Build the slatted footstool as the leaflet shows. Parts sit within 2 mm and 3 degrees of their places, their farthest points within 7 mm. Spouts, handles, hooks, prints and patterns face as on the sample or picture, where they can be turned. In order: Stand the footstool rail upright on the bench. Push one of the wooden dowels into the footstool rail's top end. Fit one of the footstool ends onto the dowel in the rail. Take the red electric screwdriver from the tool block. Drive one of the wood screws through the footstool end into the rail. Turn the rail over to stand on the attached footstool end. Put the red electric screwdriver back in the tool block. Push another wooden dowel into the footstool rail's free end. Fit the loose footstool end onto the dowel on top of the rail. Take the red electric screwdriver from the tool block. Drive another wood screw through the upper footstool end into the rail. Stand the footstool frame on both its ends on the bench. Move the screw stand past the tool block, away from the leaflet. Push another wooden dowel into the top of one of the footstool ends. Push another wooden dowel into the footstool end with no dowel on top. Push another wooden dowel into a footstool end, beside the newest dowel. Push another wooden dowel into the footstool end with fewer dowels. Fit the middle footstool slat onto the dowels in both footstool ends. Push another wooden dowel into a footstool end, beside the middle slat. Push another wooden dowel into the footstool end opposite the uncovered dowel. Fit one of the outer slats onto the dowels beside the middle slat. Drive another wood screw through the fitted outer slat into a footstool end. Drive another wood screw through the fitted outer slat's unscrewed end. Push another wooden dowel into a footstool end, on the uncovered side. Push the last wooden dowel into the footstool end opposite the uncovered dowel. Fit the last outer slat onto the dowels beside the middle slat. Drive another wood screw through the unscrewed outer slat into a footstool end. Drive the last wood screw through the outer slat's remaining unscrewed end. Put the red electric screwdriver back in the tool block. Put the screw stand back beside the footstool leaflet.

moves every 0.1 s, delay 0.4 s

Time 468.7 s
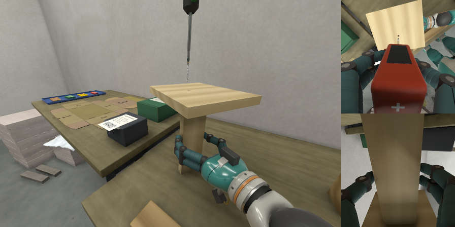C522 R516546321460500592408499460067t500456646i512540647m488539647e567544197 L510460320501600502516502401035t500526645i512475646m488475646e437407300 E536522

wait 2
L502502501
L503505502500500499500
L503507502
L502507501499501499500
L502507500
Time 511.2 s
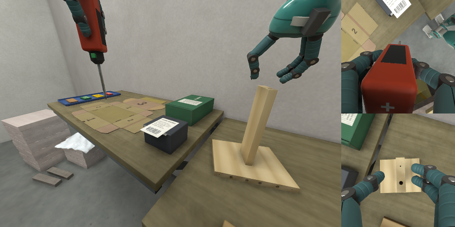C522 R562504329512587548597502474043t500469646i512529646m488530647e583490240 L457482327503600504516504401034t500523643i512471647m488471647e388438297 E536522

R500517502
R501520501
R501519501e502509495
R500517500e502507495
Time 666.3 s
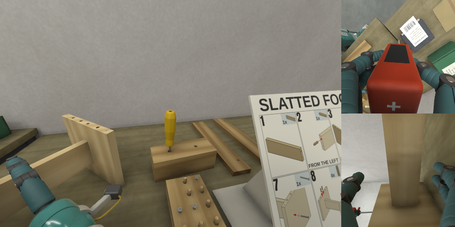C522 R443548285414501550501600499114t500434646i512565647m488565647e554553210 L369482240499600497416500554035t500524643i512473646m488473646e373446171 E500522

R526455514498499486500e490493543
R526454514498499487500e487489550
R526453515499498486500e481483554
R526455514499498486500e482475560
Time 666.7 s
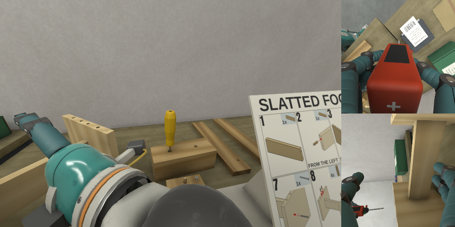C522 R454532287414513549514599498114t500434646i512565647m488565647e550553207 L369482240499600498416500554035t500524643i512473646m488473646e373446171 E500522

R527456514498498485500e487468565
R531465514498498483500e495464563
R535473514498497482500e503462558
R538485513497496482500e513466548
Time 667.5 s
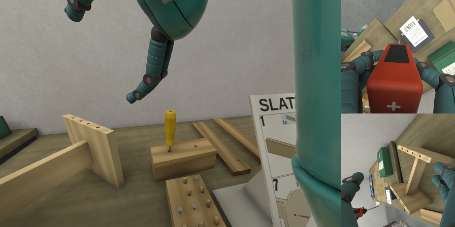C522 R481494299427553542557582496114t500434646i512565647m488565647e542533255 L369482240499600497416500554035t500524643i512473646m488473646e373446171 E500522

R538499511496493482500e551457519
R537499511495493483500e545458513
R538499510494493483500e541458508
R538499510494493484500e536459504
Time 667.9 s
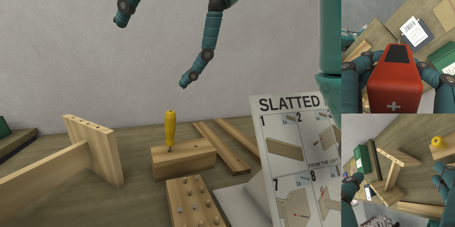C522 R498493304441573534577564498114t500434646i512565647m488565647e563517273 L369482240499600498416500554035t500524643i512473646m488473646e373446171 E500522

R539498511494493484500e533458502
R538500511493493484500e528460499
R538500511493492484500e524459498
R538498511493492484500e521458496
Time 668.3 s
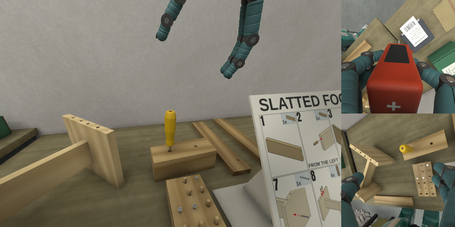C522 R515493308459588523591541503114t500434646i512565647m488565647e583499279 L369482240499600497416500554035t500524643i512473646m488473646e373446171 E500522

R537500510493493485500e516462495
R531499509494494488500e511468495
R523499506495495491500e507476496
R512500503e503488498 L500499500
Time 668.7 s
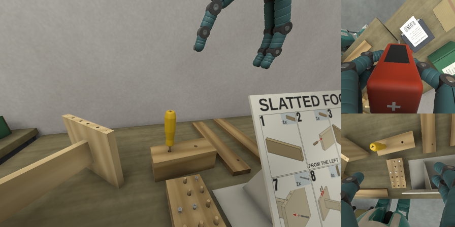C522 R532493313480597511598519511114t500434646i512565647m488565647e596481279 L369482240499600498416500554035t500524643i512473646m488473646e373446171 E500522

hold
hold
R500501500
hold
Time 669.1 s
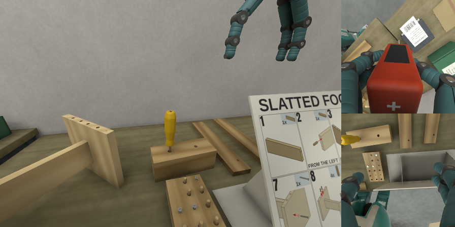C522 R545493316498600500598502519114t500434646i512565647m488565647e602467277 L369482240499600497416500554035t500524643i512473646m488473646e373446171 E500522

hold
R500500500500500499500 B498502500
B493507500
B486514501
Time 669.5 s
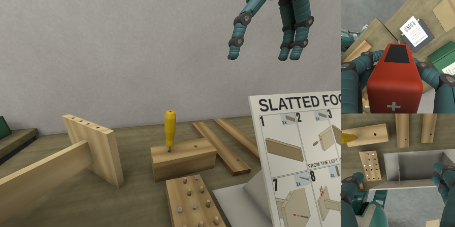C522 R546493317499600500598501520114t500434646i512565647m488565647e602466276 L369482240499600497416500554035t500524643i512473646m488473646e373446171 E500522

B479520501
B474526501
B470530501
B467533501
B467533501
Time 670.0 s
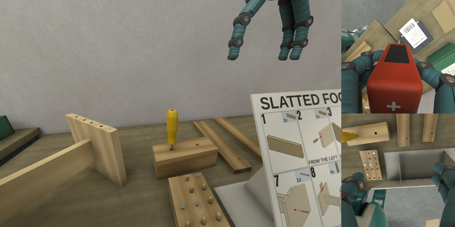C522 R546493317500600499598500520114t500434646i512565647m488565647e601466276 L369482240498600497416500554035t500524643i512473646m488473646e373446171 E500522

B468532501
B470530501
B475525501
B481519501
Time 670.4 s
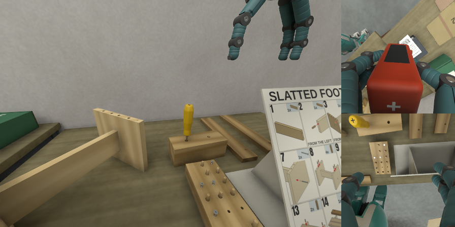C522 R546493317500600500598500520114t500434646i512565647m488565647e601466277 L369482240499600497416500554035t500524643i512473646m488473646e373446171 E500522

B488512500
hold
hold
hold
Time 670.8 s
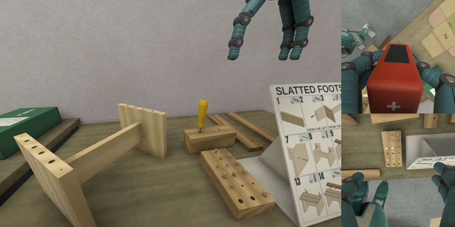C522 R546493317500600500598500520114t500434646i512565647m488565647e602466277 L369483240499600498416500554035t500524643i512473646m488473646e374446172 E500522

hold
hold
hold
hold
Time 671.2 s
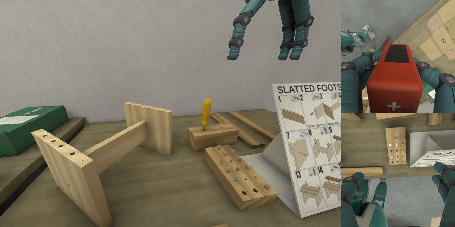C522 R546493317500600500598500520114t500434646i512565647m488565647e602466277 L369483240499600498416500554035t500524643i512473646m488473646e373446171 E500522

hold
hold
hold
R489502496e497495502
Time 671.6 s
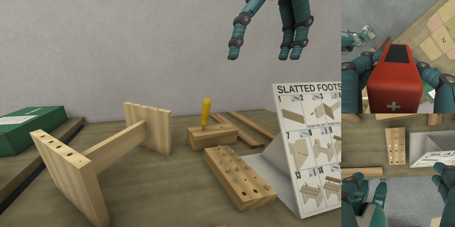C522 R546493317500600500598500520114t500434646i512565647m488565647e602466277 L369482240499600498416500554035t500524643i512473646m488473646e373446171 E500522

R479507493e494492503
R482525494e500494500
R490544497e507499496
R496554499e508512496
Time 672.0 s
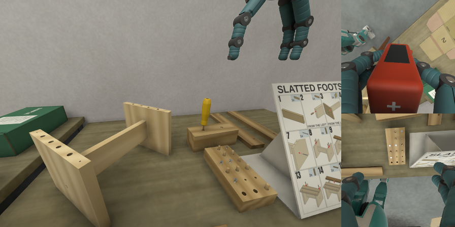C522 R546493317500600500598500520114t500434646i512565647m488565647e602466277 L369482240499600498416500554035t500524643i512473646m488473646e373446171 E500522

R498554500e505522497
R498555499
R498555499
R498555499
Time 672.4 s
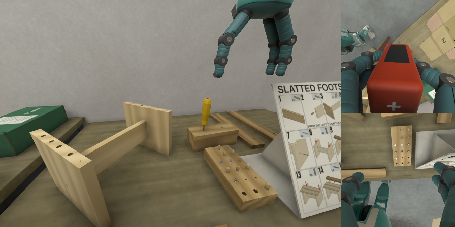C522 R539504314501600500598500520114t500434646i512565647m488565647e602464277 L369482240499600497416500554035t500524643i512473646m488473646e373446171 E500522

R500554500
R505552501
R512548502
R520530504
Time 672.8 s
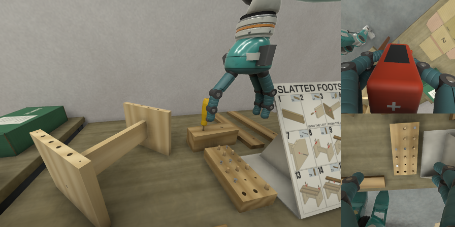C522 R538528314500600499598500520114t500434646i512565647m488565647e603475276 L369482240499600498416500554035t500524643i512473646m488473646e373446171 E500522

R524511505
R517501504
R506499501
R501499500
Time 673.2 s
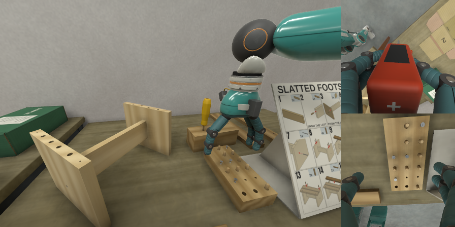C522 R540550315500600499598500519114t500434646i512565647m488565647e603487274 L369482240499600498416500554035t500524643i512473646m488473646e373446171 E500522

hold
R499501500
R496509499
R493519499500499500500
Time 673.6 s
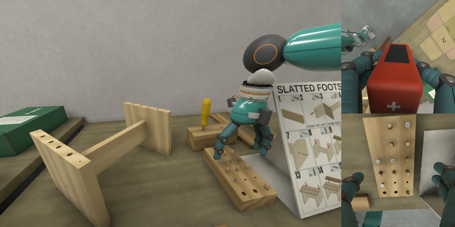C522 R547553316500600500598500519114t500434646i512565647m488565647e607487271 L369482240499600498416500554035t500524643i512473646m488473646e373446171 E500522

R493526499
R495527499
R498523500501500500500
R499517500
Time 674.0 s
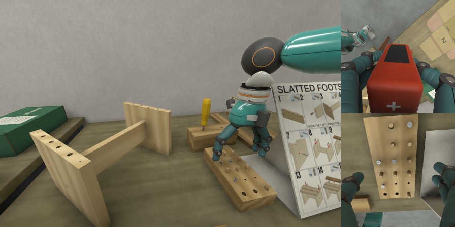C522 R546556316500600500598500520114t500434646i512565647m488565647e606488271 L369482240499600498416500554035t500524643i512473646m488473646e373446171 E500522

R500511500
R500508499
hold
hold
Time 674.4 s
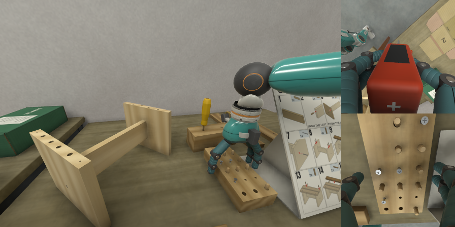C522 R544566316500600500598500520114t500434646i512565647m488565647e604494271 L369482240499600497416500554035t500524643i512473646m488473646e373446171 E500522

hold
Rt500510500i500493500m500493500
Rt500514500i500489500m500489500
Ri500489500
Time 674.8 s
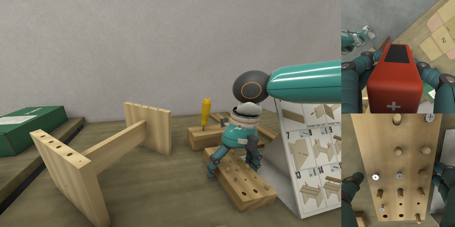C522 R544569316500600500598500520114t500434646i512565647m488565647e603496271 L369482240499600498416500554035t500524643i512473646m488473646e373446171 E500522

Ri500490500m500490500
Rt500503500i500489500m500489500
Rt500503500i500501500m500496500
Rt500499500i500501500m500501500
Rt500516501i500487500m500487500
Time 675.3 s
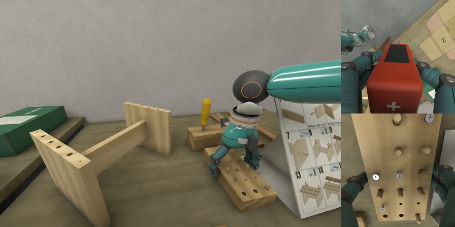C522 R544569316500600500598500520091t500446646i512555647m488555647e603496271 L369482240499600498416500554035t500524643i512473646m488473646e373446171 E500522

Rt500537495i500468497m500469497
Rt500552486i500456492m500456492
Rm500458492
Rt500554482i500454489m500454489
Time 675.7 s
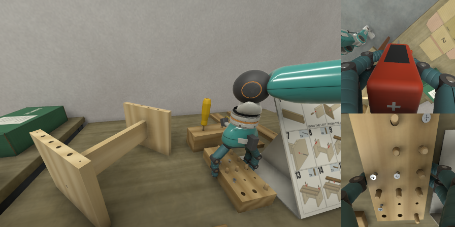C522 R544569316500600500598500520089t500447646i512553647m488552647e603496270 L369482240499600498416500554035t500524643i512473646m488473646e373446171 E500522

hold
hold
R500496501t500553483
R500491500
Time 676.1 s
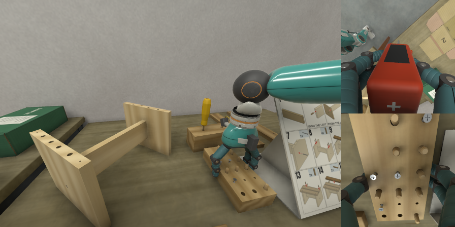C522 R544569316500600500598500520083t500450646i512550647m488550647e603496270 L369482240499600498416500554035t500524643i512473646m488473646e373446171 E500522

R497482500
R494475499
R489466498
R487460498
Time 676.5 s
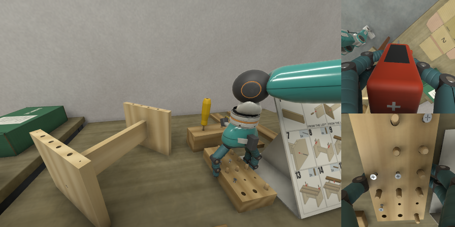C522 R544568315500600500598500520082t500450646i512550647m488550647e603496271 L369482240499600497416500554035t500524643i512473646m488473646e373446171 E500522

R491452499
R497447499e501473506
R499444500e502470505
R499443500e500471505
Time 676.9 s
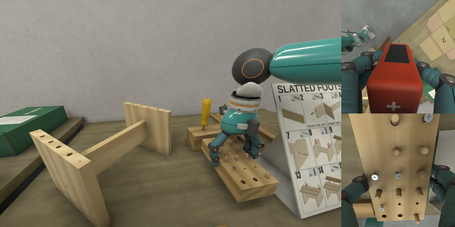C522 R541557315500600501598500520082t500450646i512550647m488550647e603492272 L369482240499600498416500554035t500524643i512473646m488473646e373446171 E500522

R500444500e499472504
R500445500e498472504
R500444501e497465503
R500444500e497459501
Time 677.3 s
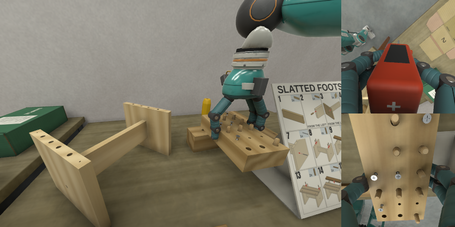C522 R539534315500600501598500520082t500450646i512550647m488550647e603482275 L369482240499600498416500554035t500524643i512473646m488473646e373446171 E500522

R501446500500497500500e497456498
R503451500500494500500e498458495
R505465500500488500500e500468494
R507479500499483500500e502483495
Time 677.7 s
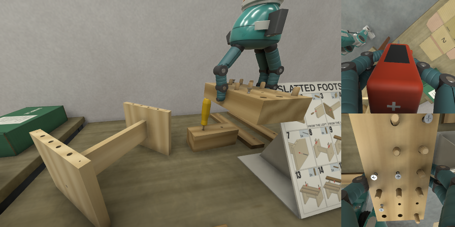C522 R539513315500600500598500520082t500450646i512550647m488550647e602468276 L369482240499600497416500554035t500524643i512473646m488473646e373446171 E500522

R509489501499481500500e504495497
R509491501500481500500e505498496
R508493500500481500500e504500497
R508494500500481500500e505494495
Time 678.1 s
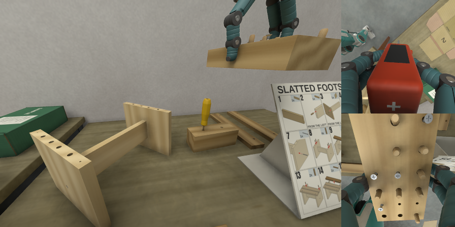C522 R540493315500600501594500534082t500450646i512550647m488550647e602452274 L369483240499600498416500554035t500524643i512473646m488473646e373446171 E500522

R508497500500481500500e505491494
R509496500500481500500e506494494
R508496500500481500500e505498496
R509499500499481500500e505502497
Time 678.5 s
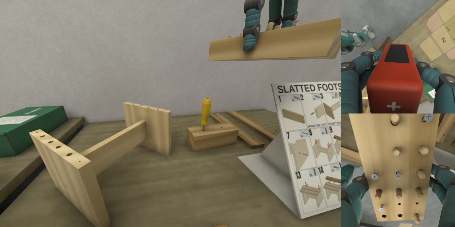C522 R544490315500600500583500556082t500450646i512550647m488550647e603450273 L369482240499600498416500554035t500524643i512473646m488473646e373446171 E500522

R508499500499481500500e505502497
R508498500500481500500e505501496
R508499500500481500500e505503497
R508497500500481501500e505502496 Lt500457476m500541480
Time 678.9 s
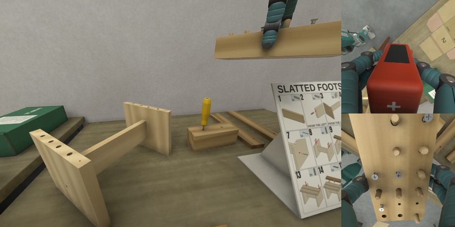C522 R548489315500600500560500580082t500450646i512550647m488550647e606448271 L369482241499600497416500554035t500524643i512473646m488473646e373446171 E500522

R509499500499481500500e505502497
R509498500500481500500e505500496
R508499500500481500500
R508497500500481500500
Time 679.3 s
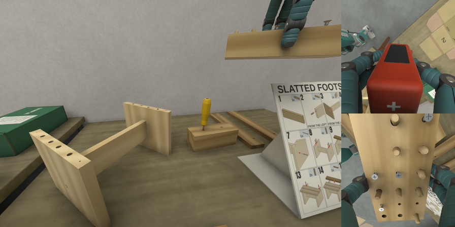C522 R551489315500600500535500594082t500450646i512550647m488550647e608449269 L369482240499600498416500554035t500524643i512473646m488473646e373446171 E500522

R508499500500481500500
R509499500500481500500
R509498500500481500500
R508498500500481500500e504496495
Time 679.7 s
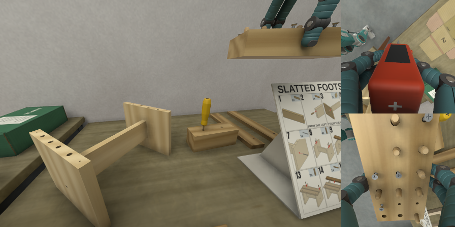C522 R555489315499600500507500600082t500450646i512550647m488550647e610450268 L369482240499600498416500554035t500525644i512473646m488473646e373446171 E500522

R508498500500481500500e504491493
R508498500500480500500e504494494
R508499500499480501500e504499496
R508499500499481501500
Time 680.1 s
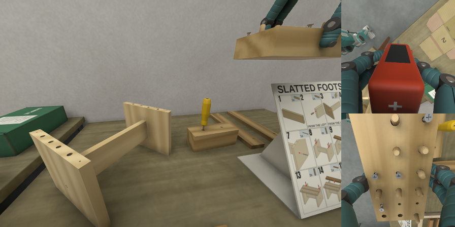C522 R559489316500600500478500597082t500450646i512550647m488550647e612451267 L369482240499600497416500554035t500525644i512473646m488473646e373446171 E500522

R509498500500481500500
R509498500501481500500
R508498500500481500500
R508498500500481500500
